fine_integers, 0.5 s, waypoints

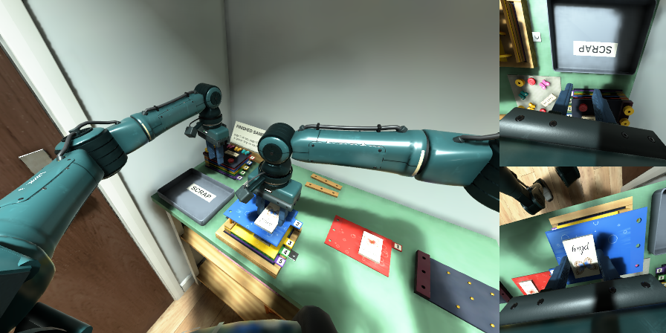R 417 59 920, 1 -1 -100, 32 95 0, 49. L 592 288 933, -1 -1 -100, 48 87 -1, 38. Base. Camera 112 25 1306, 76 22 -61, 28 -96 0
41711,5909,92000,5120,30901,-89,4889,59243,28789,93287,-7842,-30336,163,3783,0,0,0

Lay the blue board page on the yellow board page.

41853,6174,90455,5118,30878,-41,3683,59233,28755,93354,-7845,-30338,167,3783,-11,-7,-1
